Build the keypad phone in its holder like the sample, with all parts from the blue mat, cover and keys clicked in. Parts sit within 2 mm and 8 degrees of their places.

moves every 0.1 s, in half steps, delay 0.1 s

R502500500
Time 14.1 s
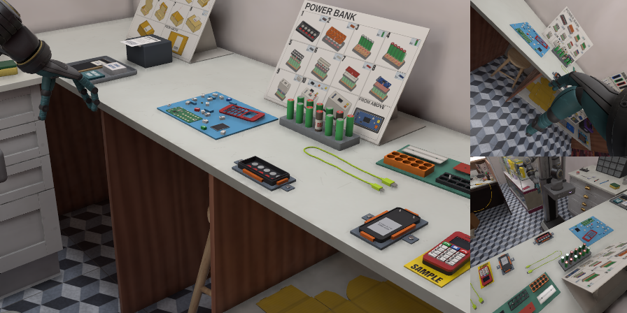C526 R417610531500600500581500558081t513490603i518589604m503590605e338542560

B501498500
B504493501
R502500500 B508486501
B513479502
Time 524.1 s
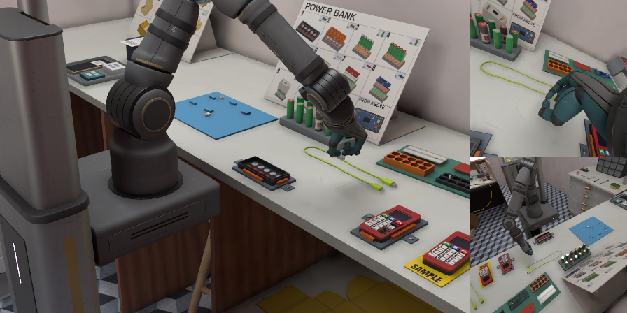C526 R554643545477594525591511541000t515530590i515547592m506536558e481550544

R556502359509486508500e604570461
R556502361507486507500e598574446
R556502363505486505500e589578430
R553506369503488505500
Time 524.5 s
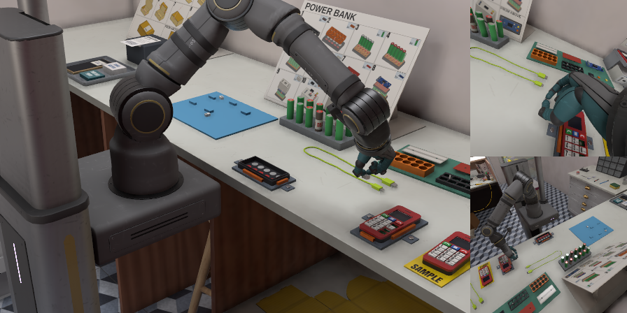C526 R563643523471592527587513548000t515530590i515547592m506536558e497560539

R547510380501488504500
R537520401502490502500
R529530424
R518538452500496500500
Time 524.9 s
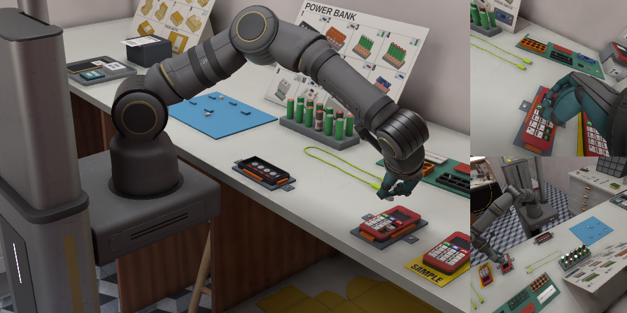C526 R570645505467591526583514554000t515530590i515547592m506536558e508572526

R511540473
R504530489
hold
hold
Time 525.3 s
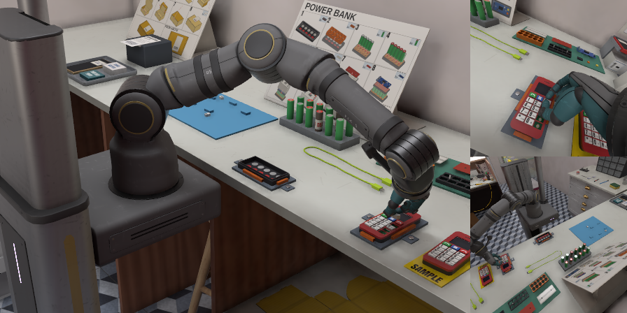C526 R571650500467591526582514555000t515530590i515547592m506536558e512579521

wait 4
R500500502
R499500504
hold
hold
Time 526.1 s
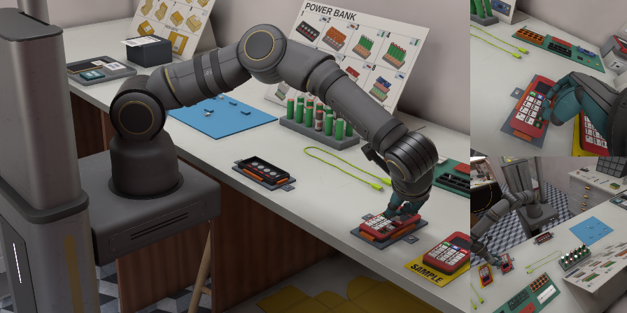C526 R571651500467591526582514555000t515530590i515548592m506536558e512579521

hold
hold
R498506500
R496510497
R496512497
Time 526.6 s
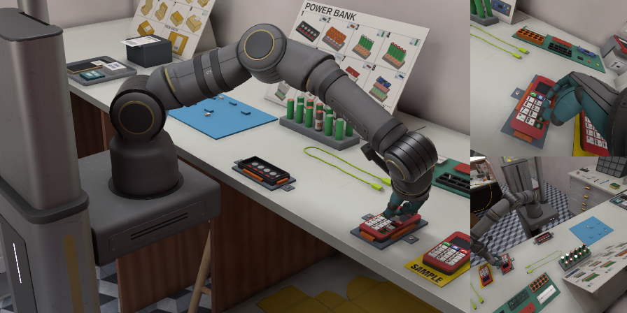C526 R571651501467591526582514555000t515530590i515548592m506536558e512579521

hold
hold
hold
hold
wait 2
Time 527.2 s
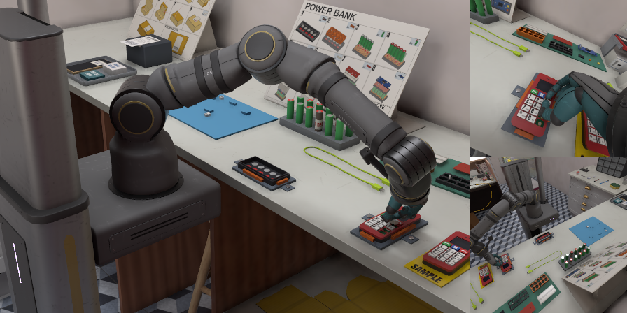C526 R571652500467591526582514555000t515530590i515548592m506536558e512580520

hold
R502498500498498498500
R504498501
R506502499
R504504499
R502506498
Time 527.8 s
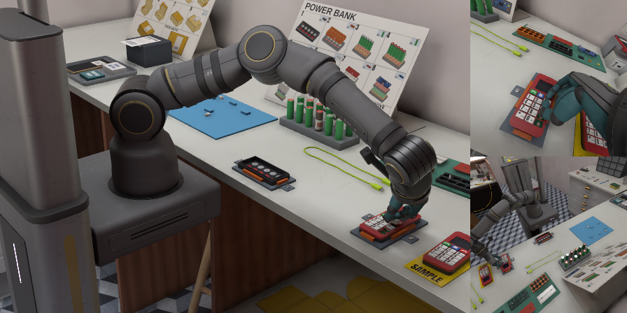C526 R571652500468591525582514556000t515530590i515548592m506536558e512580520

R500506500
R500506500
hold
R500502502
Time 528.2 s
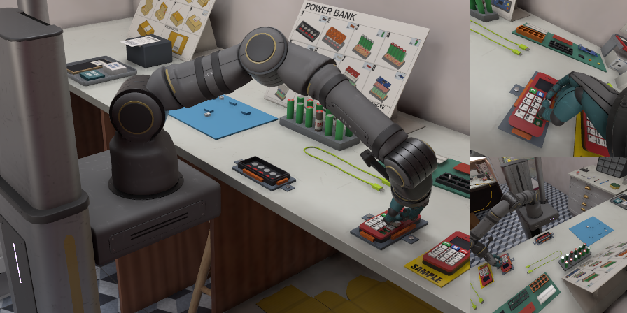C526 R571653500468591525582514556000t515530590i515548592m506536558e512580520

R501500504502500500500
R501500506504500503500
R501500504509500506500
R502502502519500505500
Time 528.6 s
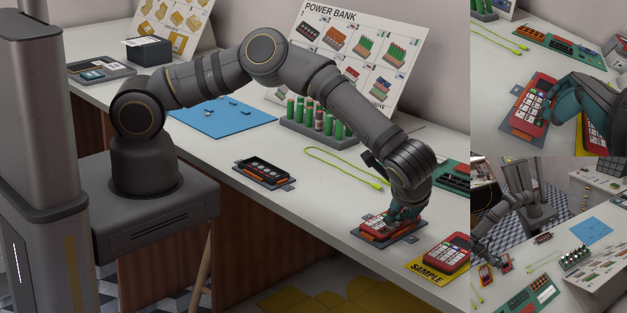C526 R571654500467591526582514556000t515530590i515548592m506536558e512581520

R500502498530500503500
R501502496535502500500
R499502496533502495500
R499502496525502496500
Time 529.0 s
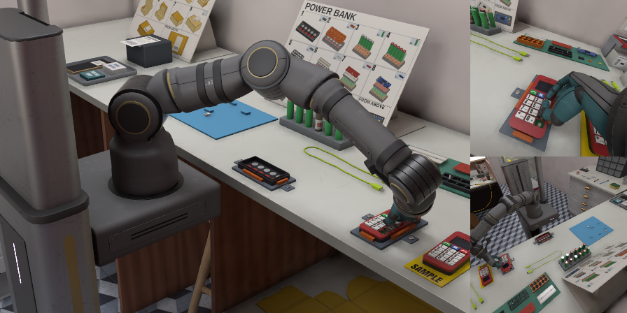C526 R571654500466586539582507557000t515529590i515547592m506536558e513585515

hold
R500502498508500499500
hold
hold
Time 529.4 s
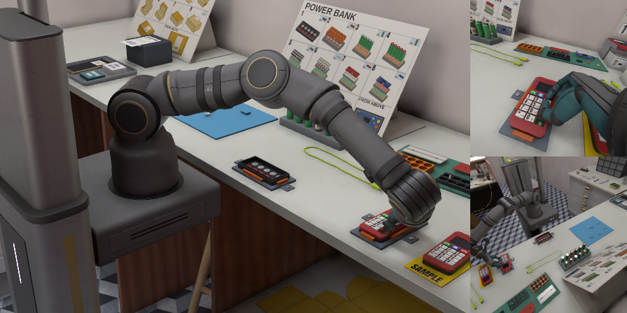C526 R571654500467582546582501557000t515529590i515547592m506536558e513587510

hold
R500498502
hold
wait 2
Rt500501499i500499499
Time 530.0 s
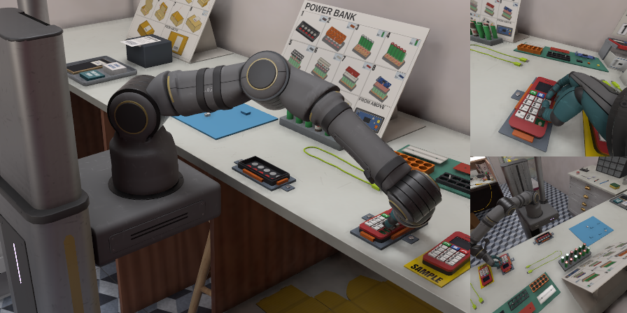C526 R571654500467582547582500557000t515529590i515547592m506536558e513588510

Rt500501500i500499500
Rt500499500i500501500
Rt500498500i500502500
Rt500497500i500503500
